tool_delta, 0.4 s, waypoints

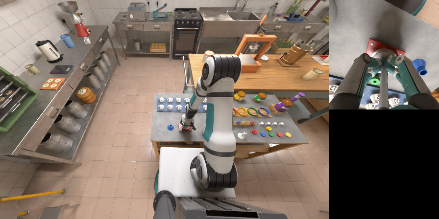R 188 881 427, 0 100 0, -83 0 55, 7, tips 0 -12 141, 10 -3 141, 7 9 140, -7 10 141, -11 -5 141. Base. Camera 929, 0 83 55, 100 0 0

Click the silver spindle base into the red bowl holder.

R502499498500501500493t500504498i493502496m496495497r504494496l508503495 B500500500
